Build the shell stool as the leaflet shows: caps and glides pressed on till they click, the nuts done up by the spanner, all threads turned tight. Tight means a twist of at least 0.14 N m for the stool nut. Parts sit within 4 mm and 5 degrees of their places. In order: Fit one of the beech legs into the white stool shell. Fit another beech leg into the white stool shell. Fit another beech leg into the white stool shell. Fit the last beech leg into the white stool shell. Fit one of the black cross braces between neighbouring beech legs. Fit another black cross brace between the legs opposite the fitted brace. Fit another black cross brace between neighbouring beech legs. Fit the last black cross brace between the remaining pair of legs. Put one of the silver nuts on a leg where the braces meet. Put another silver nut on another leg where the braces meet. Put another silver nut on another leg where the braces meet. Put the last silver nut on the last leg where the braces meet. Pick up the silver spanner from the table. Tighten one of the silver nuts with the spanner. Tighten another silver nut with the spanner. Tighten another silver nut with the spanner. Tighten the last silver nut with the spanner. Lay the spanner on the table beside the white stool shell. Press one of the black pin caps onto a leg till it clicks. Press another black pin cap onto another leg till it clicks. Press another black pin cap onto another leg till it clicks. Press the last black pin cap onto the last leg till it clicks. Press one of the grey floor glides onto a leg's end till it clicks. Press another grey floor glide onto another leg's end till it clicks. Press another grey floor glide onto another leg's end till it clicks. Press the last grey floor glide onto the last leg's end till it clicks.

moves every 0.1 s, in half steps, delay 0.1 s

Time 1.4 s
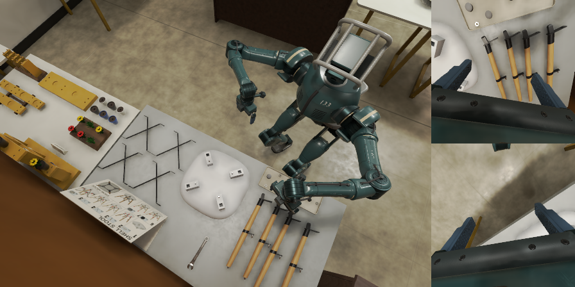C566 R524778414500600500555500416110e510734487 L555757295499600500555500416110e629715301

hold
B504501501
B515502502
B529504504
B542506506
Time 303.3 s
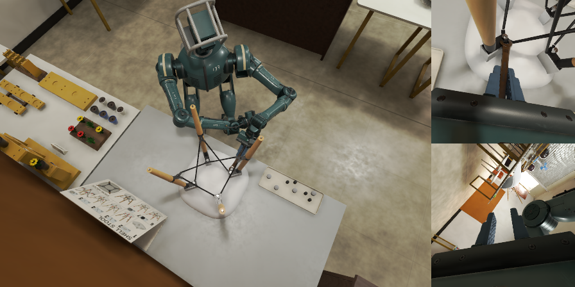C566 R559804428594510534480437575027e437773409 L511787359465573441409489541013e579776439

L455500503498440501500
L472500500498460501500
hold
hold
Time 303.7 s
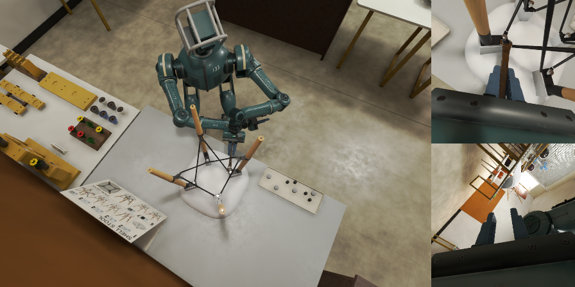C566 R559804428594510534480437575027e437773409 L503788360488572432401489506013e571775431

L500500500500500500500
hold
L497500499500498500500
L490500499500492500500
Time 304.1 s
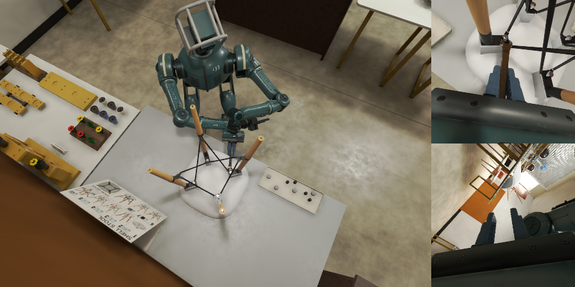C566 R559804428594510534480437575027e437773409 L503788360488572432401489505013e571776431

L481500499500482500500
L477500497500472500500
L474500494500468500500
L477500492500470500500
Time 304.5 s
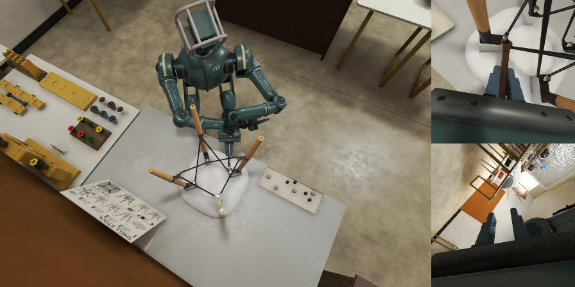C566 R559804428594510534480437575027e437773409 L499788360500572431401489489013e562775425

L482500492500474500500e458482476
L488500491498482501500e479482487
L498500492498492501500e495486496
L509500495500506500500e517490506
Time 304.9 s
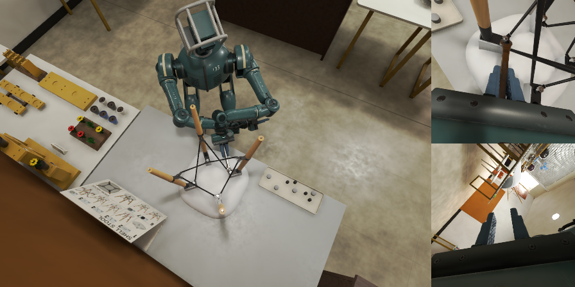C566 R559804428594510534480437575027e437773409 L496788358512572432405489471013e555771421

L518500499500518500500
L525496504501532502500
L533498504501542502500
L536500502500548500500
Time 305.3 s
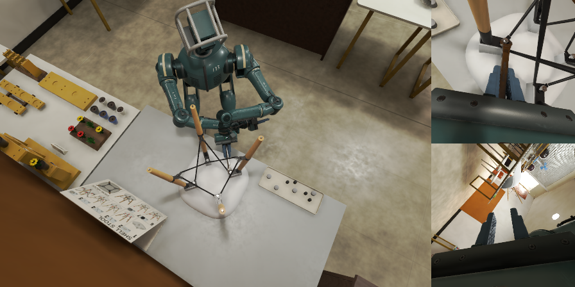C566 R559804428594510534480437575027e437773409 L500788358498572431401488489013e567772428

L537500500499550498500e560514548
L538500494499552498500e548512544
L538500490499552498500
L536498486501552497500
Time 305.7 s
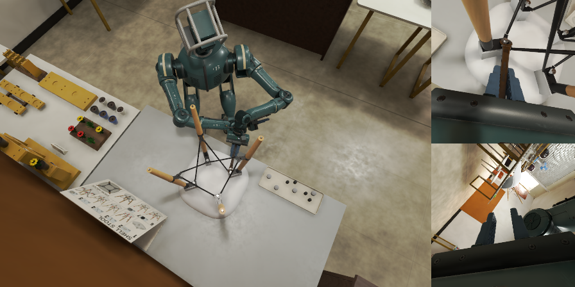C566 R559804428594510534480437575027e437773409 L508788357471572437405487530013e579774438

L534500483499552498500
L531502482497550499500
L527502480496548498500
L518500492498530497500
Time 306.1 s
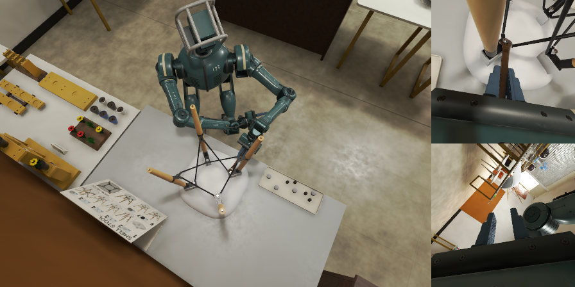C566 R559804428594510534480437575027e437773409 L516788354448572454425487565013e580774439

L511500507
L495498524499480498500
L476496530499454498500
L460496530501438497500e498510501
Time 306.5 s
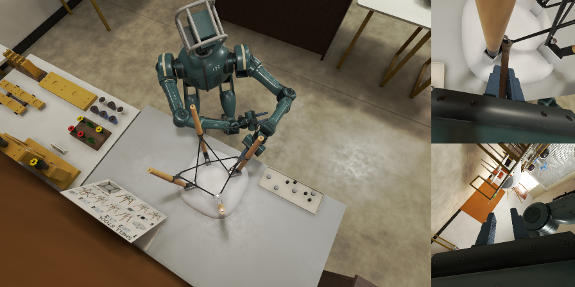C566 R559804428594510534480437575027e437773409 L516788356451572452423489563013e582774441

L451498523500430500500e472516475
L450502513498432501500
L454502504498438501500
L468500500500456500500
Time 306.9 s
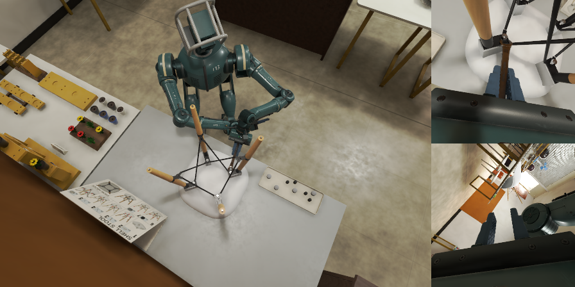C566 R559804428594510534480437575027e437773409 L506788360479572434402489519013e573776433

L488498500500482500500
hold
hold
hold
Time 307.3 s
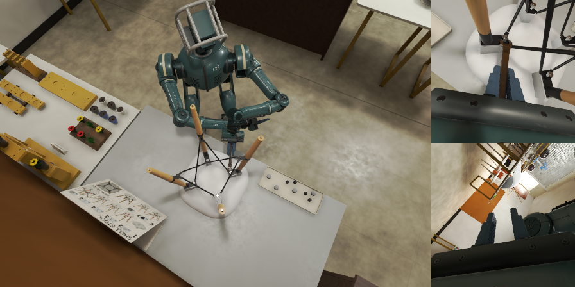C566 R559804428594510534480437575027e437773409 L503788360488572432401489505013e571776431

hold
L490502499500492500500
L480502498500482500500
L477498497500474500500
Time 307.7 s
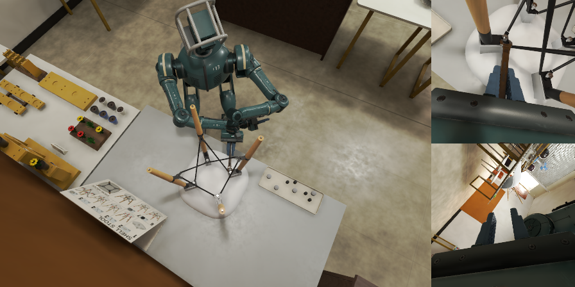C566 R559804428594510534480437575027e437773409 L501788360493572431401489498013e567776429

L475498496500470500500
L477500492498470501500
L483500491498476501500
L491500492500486500500
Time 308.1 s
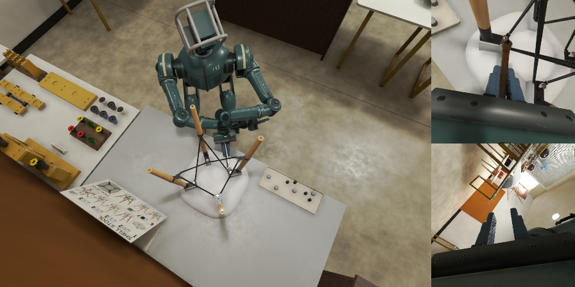C566 R559804428594510534480437575027e437773409 L497788359509572431404489476013e557774423

L498500492500494500500e494484494
L507500496498506501500
L519498501499520503500
L528498505501536502500
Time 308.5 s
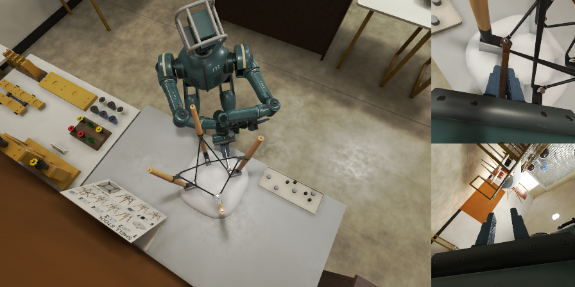C566 R559804428594510534480437575027e437773409 L498788358506572431403488480013e560773424

L534500503500546500500
L537500500502548499500
L537500497501550497500
L537500492499550498500
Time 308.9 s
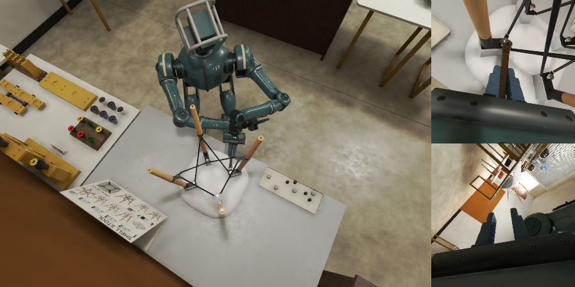C566 R559804428594510534480437575027e437773409 L506788358479572434402488518013e575774434

L537500488499552498500
L535500485499552498500
L532502484499550498500
L528502481498548497500
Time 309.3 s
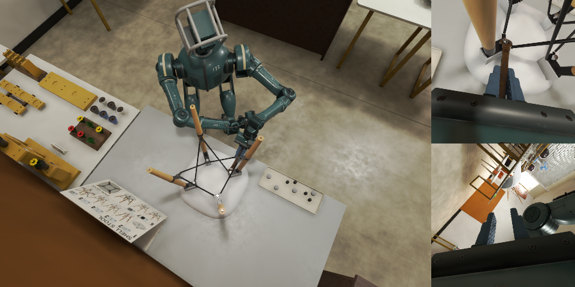C566 R559804428594510534480437575027e437773409 L514788355454572448418487555013e581775440

L525502483498544497500
L518502495499526498500
L507500512499502498500
L492498526499474498500
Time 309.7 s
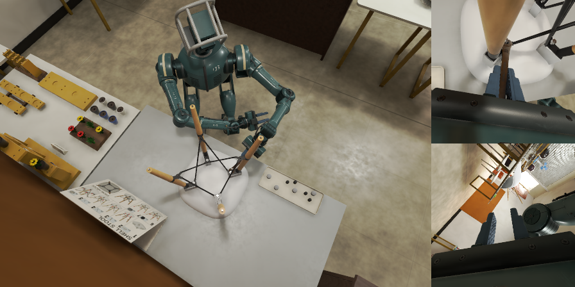C566 R559804428594510534480437575027e437773409 L517788354445572457430489570013e580775439

L473496529501452497500
L459498528501438497500e492510493
L450498522500430500500e466514469
L448500514498430501500
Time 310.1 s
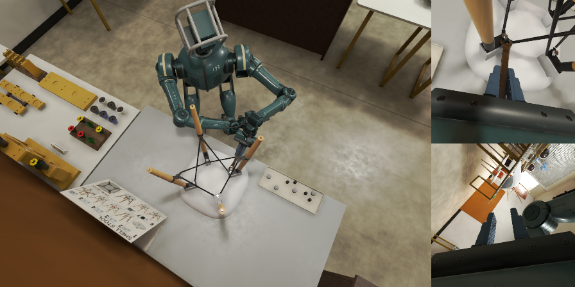C566 R559804428594510534480437575027e437773409 L509788360469573439407489534013e579776438

L455500503498440501500
L472500500498462501500
hold
hold
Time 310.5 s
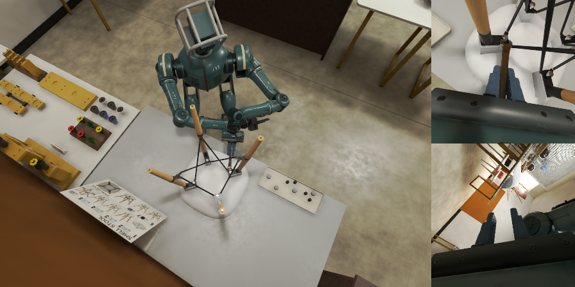C566 R559804428594510534480437575027e437773409 L503788361488572431401489505013e571776431

hold
hold
hold
L490502499500488500500
L480502498500478500500
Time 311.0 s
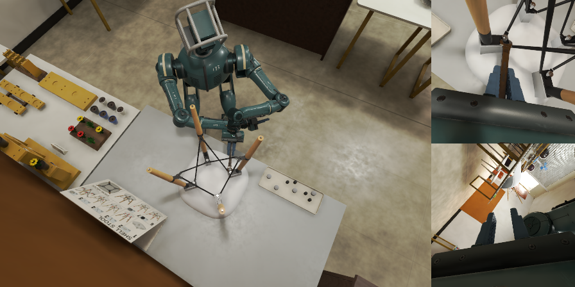C566 R559804428594510534480437575027e437773409 L503788361489572431401489504013e569776430

L474498494502470499500
L474498494502468499500
L477500492500470500500
L483502491498476501500e463488480
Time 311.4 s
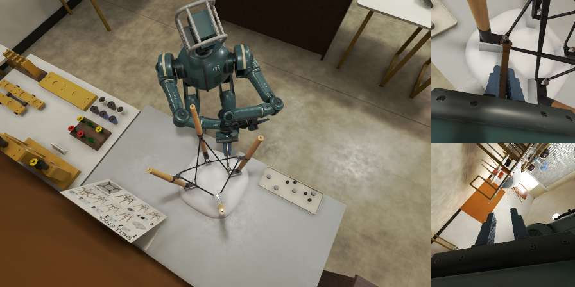C566 R559804428594510534480437575027e437773409 L497788359506572431402489481013e558775423

L491502492498484501500e481480488
L499500494e497478495
L510498494500508500500e517490506
L521498497500520500500
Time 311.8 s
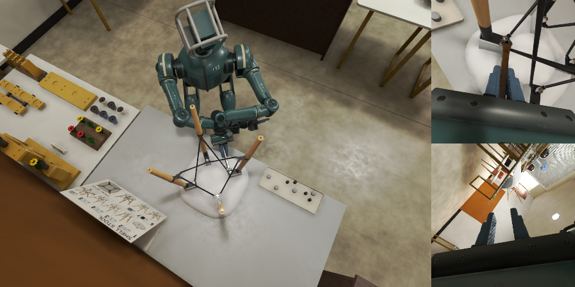C566 R559804428594510534480437575027e437773409 L496788358512572432405489471013e557771422

L531498501500534500500
L535500505500546500500
L538500501500550500500
L537498497502550499500
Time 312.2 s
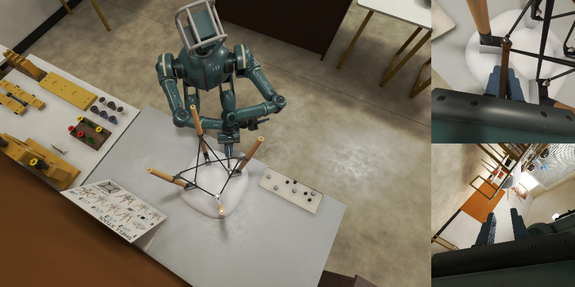C566 R559804428594510534480437575027e437773409 L502788358491572431401488501013e572773431

L540500493500552500500
L538500490499552498500
L536502486498552497500
L533502481498552497500
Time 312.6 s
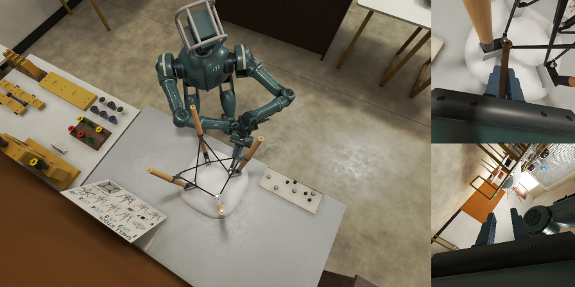C566 R559804428594510534480437575027e437773409 L511788357464572441410488541013e581773439

L530502480499550498500
L525502483499544498500
L516500495499526498500
L507500512499504498500
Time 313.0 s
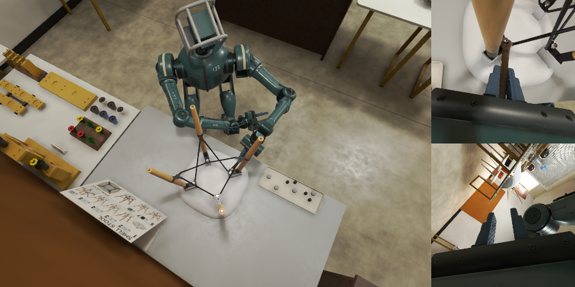C566 R559804428594510534480437575027e437773409 L517788353445572458430488570013e580774439

L491498524499476498500
L473498529499452498500
L459496528501438497500
L451496523502432499500
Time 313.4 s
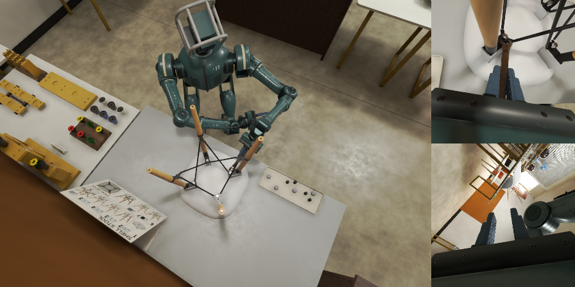C566 R559804428594510534480437575027e437773409 L513788358458573446415489552013e582772441

L452500514498434501500
L454502504498438501500
L469502499498460501500
L490500499
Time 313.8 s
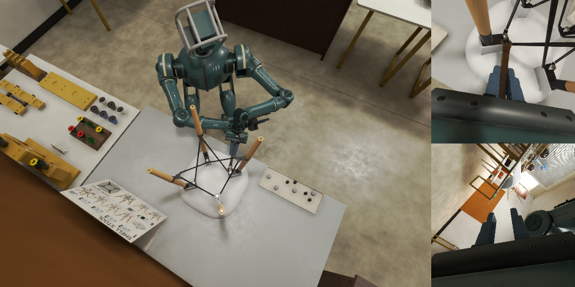C566 R559804428594510534480437575027e437773409 L503788361486572432401489508013e572771431

L500500500501498502500
hold
hold
L501500497
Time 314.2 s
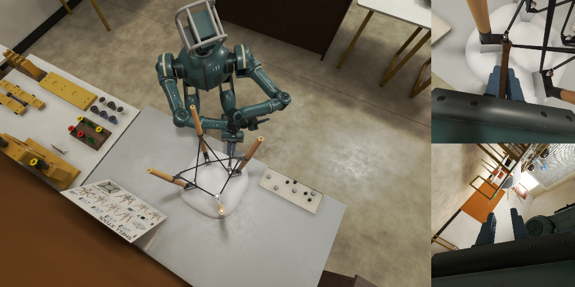C566 R559804428594510534480437575027e437773409 L503788361488572432401489505013e572771431

L496500498500496500500
L487498498500486500500
L476500498499474498500
L472500495499468498500
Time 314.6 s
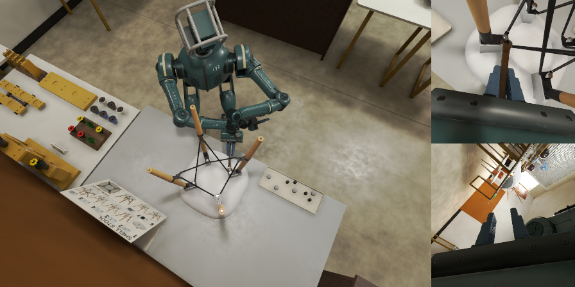C566 R559804428594510534480437575027e437773409 L501788360493572431401488497013e567771428

L473500493500466500500
L479500491501470502500
L483500491500476500500
L491500492500484500500
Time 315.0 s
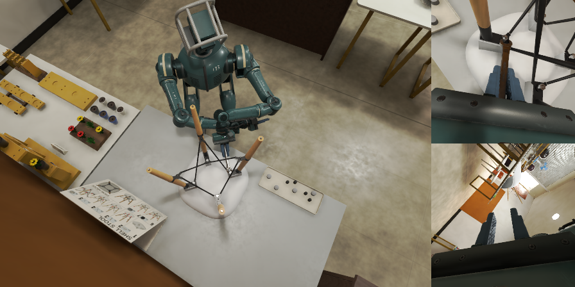C566 R559804428594510534480437575027e437773409 L496788358511572432405489473013e555770421

L500500493
L510500497498508501500
L517500502500520500500
L528500505501536502500
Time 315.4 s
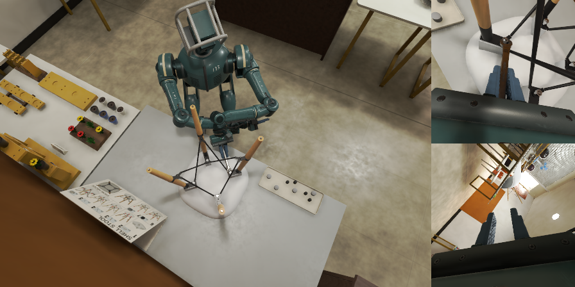C566 R559804428594510534480437575027e437773409 L496788357512572432405489472013e558770422

L535498505501546502500
L539498503500552500500
L540498498499554498500
L540498493499554498500
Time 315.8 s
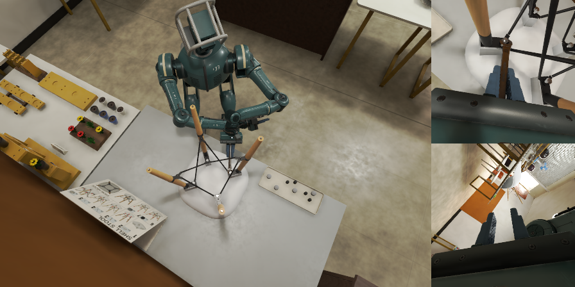C566 R559804428594510534480437575027e437773409 L504788358485572433401488509013e575772433

L540500489499554498500
L538500485499554498500
L534500483498552497500
L530502480498552497500
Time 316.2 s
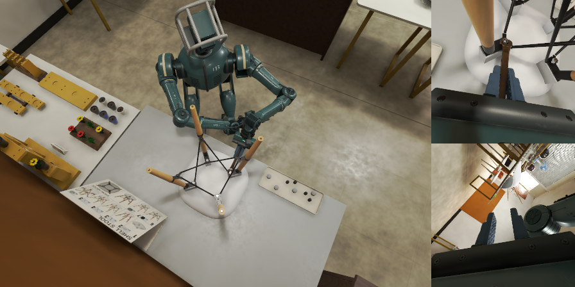C566 R559804428594510534480437575027e437773409 L512788355457572446414487550013e581773440

L527502482499546498500
L518502495499528498500
L509500511498504497500
L492498526498474497500
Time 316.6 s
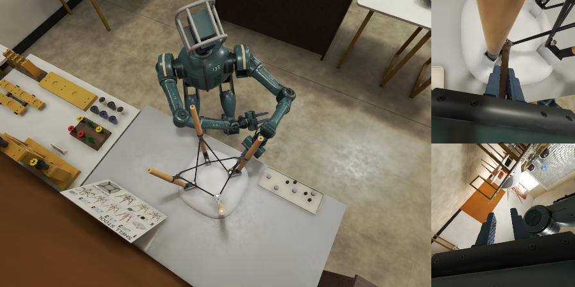C566 R559804428594510534480437575027e437773409 L517788353445572458431488571013e581773439

L471498530499450498500
L459498528502438499500e495504496
L450496522502432499500e468510468
L450500513498432501500e453504453
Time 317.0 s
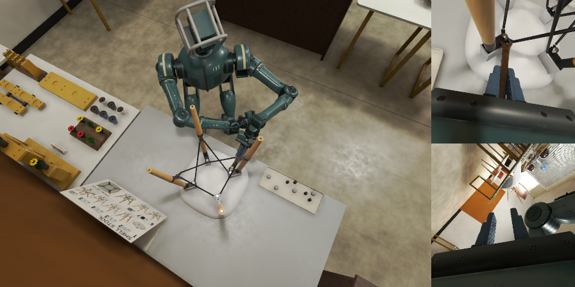C566 R559804428594510534480437575027e437773409 L511788359465573441409490541013e580773438

L454502504497438502500
L474502499498462501500
hold
L500498500501498502500
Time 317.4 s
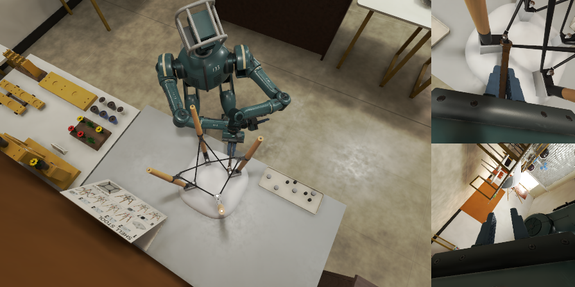C566 R559804428594510534480437575027e437773409 L502788360488572431401489506013e571773431

hold
hold
L492500498500492500500
L482500497500482500500
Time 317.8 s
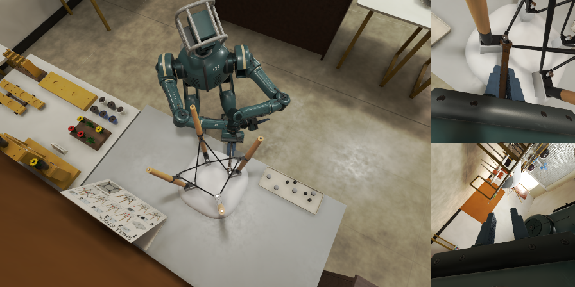C566 R559804428594510534480437575027e437773409 L503788360489572432401489504013e570773430

L477502497499474498500
L474500494500468500500
L477500492500470500500
L482500492500476500500
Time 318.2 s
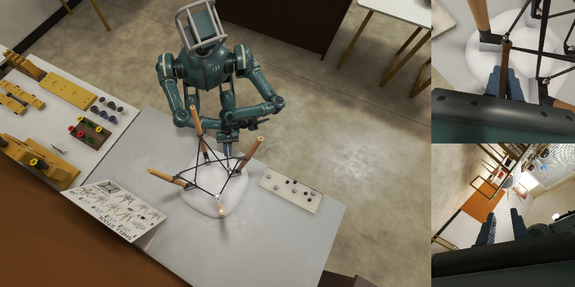C566 R559804428594510534480437575027e437773409 L498788359504572431402489482013e559772423

L491500492498484501500
L499500494
L509498495501508502500
L518498499501520502500
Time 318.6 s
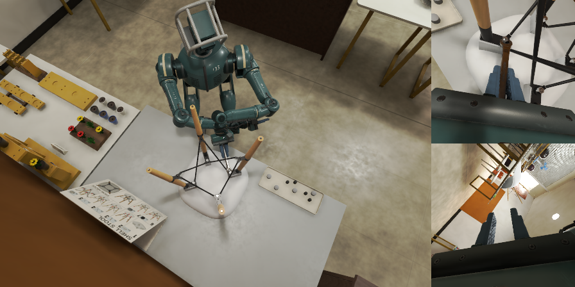C566 R559804428594510534480437575027e437773409 L496788358511572432404489473013e557772422

L527500503500534500500
L534500503500546500500
L536500502500550500500
L537498497502550499500
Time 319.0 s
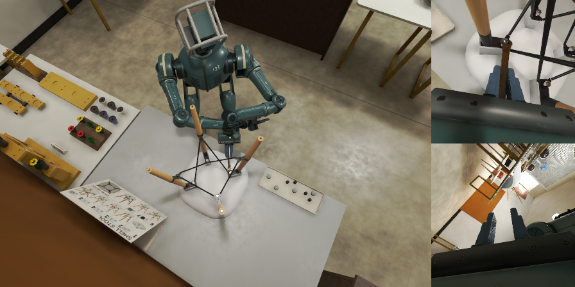C566 R559804428594510534480437575027e437773409 L503788358489572432401488503013e572773431

L537498492501552497500
L537500488499552498500
L535502485499552498500
L534502483499552498500
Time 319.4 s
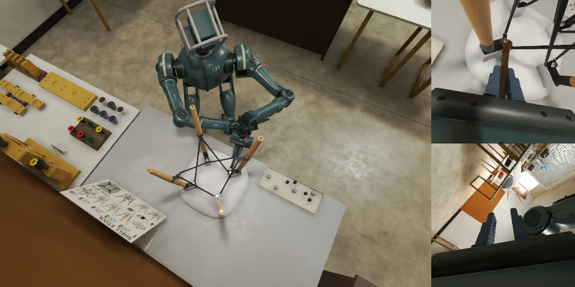C566 R559804428594510534480437575027e437773409 L511788356463573442410488542013e580774439

L529502483499548498500
L523502484498542497500
L516500495498526497500
L509500511499504498500
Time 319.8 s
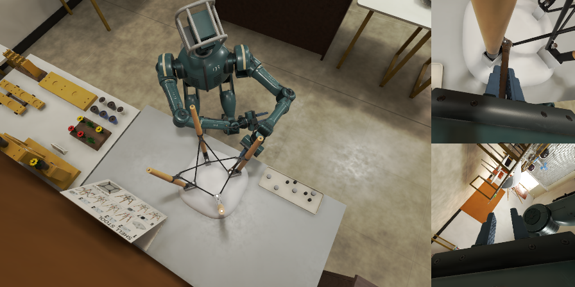C566 R559804428594510534480437575027e437773409 L516788352445572458430489571013e579774438

L492498526499474498500
L471498530499450498500
L459498528502438499500e499498498
L453498522500432500500e472500472
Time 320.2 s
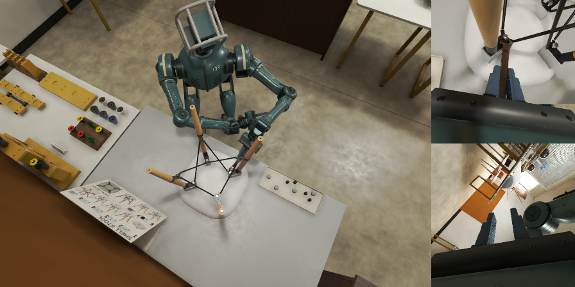C566 R559804428594510534480437575027e437773409 L513788358458573446415490552013e582774440

L450500513498432501500
L454500504498438501500
L472502500498462501500
hold
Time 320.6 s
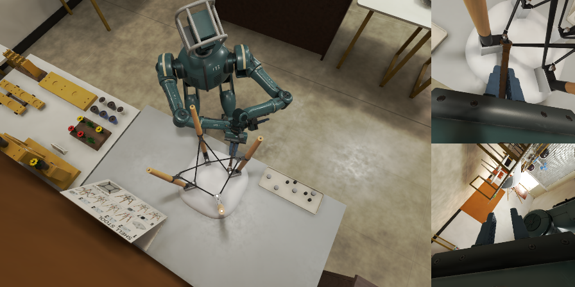C566 R559804428594510534480437575027e437773409 L503788360487572432401489508013e571774431

L499500498501498502500
hold
L500498500
hold
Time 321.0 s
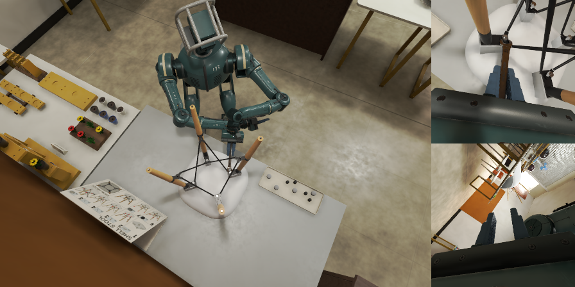C566 R559804428594510534480437575027e437773409 L502788360488572432401489505013e571774431

L493500500500492500500
L483500498500484500500
L475500496499474498500
L474500494500468500500
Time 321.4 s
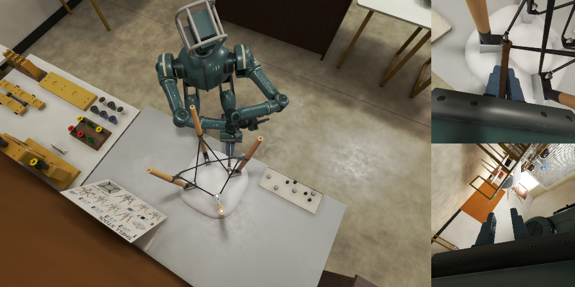C566 R559804428594510534480437575027e437773409 L500788360495572431401489496013e565773427

L477500492500470500500
L482500492500476500500
L491500492498486501500
L500500493
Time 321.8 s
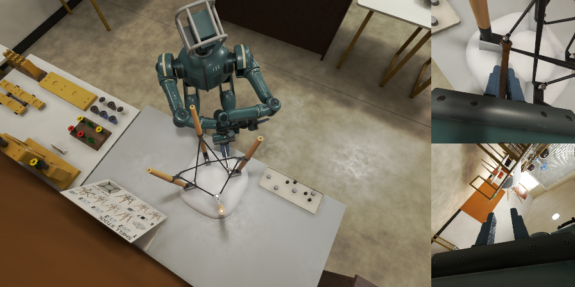C566 R559804428594510534480437575027e437773409 L496788358511572432404490474013e556772422

L509500495499506503500
L512500497501514502500
L519500501500526500500
L525498504500538500500
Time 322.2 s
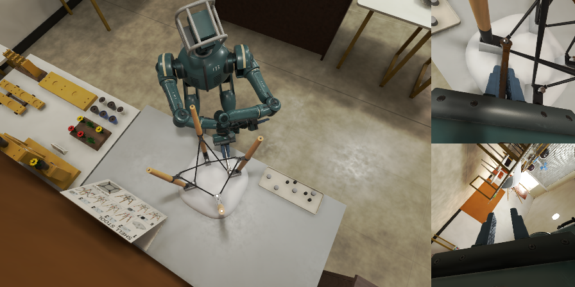C566 R559804428594510534480437575027e437773409 L498788357505572431403489481013e562773425

L530500504500544500500
L528500500500542500500
L518500499500528500500
L509498499502514499500
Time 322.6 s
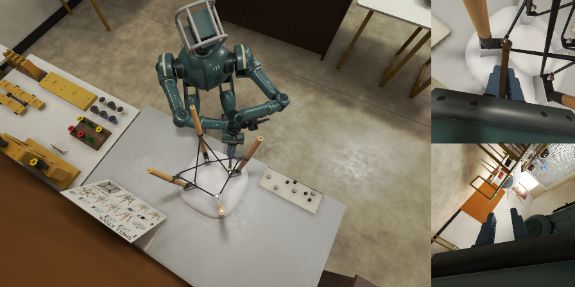C566 R559804428594510534480437575027e437773409 L504788358484572433401488512013e573774433

L504500500501508497500
hold
L500500500500502500500
hold
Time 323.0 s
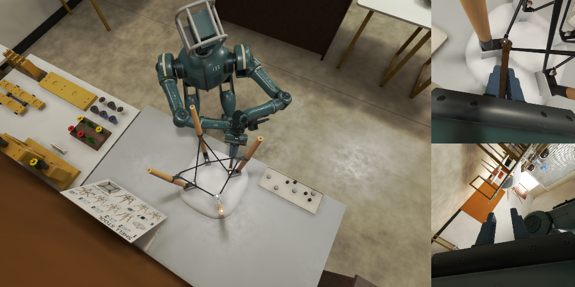C566 R559804428594510534480437575027e437773409 L505788358481572434402490516013e574774433

hold
L514498496501520502500
L526498492501540502500
L529500490499544503500
L525502491497540499500
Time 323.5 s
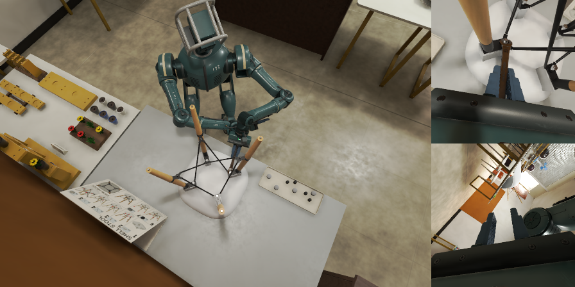C566 R559804428594510534480437575027e437773409 L509788357467573439407488535013e579774438

L518500492499528498500
L509502495499514498500
L503502498499506498500
hold
